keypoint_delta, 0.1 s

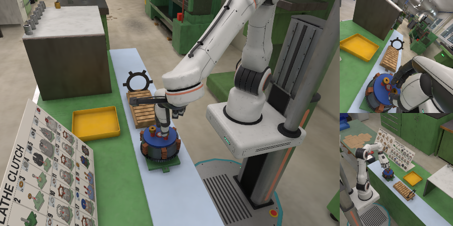R -3 507 616, -2 100 7, -13 -7 99, 25, tips 21 44 176, 34 89 177, 9 90 178, -14 57 92, -30 55 82. Base. Camera 1498, 2 59 81, 100 -4 0

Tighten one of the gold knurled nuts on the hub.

R512505501510499508474499485t500502500i500499500m500498500r500500501l500500502 B500500500
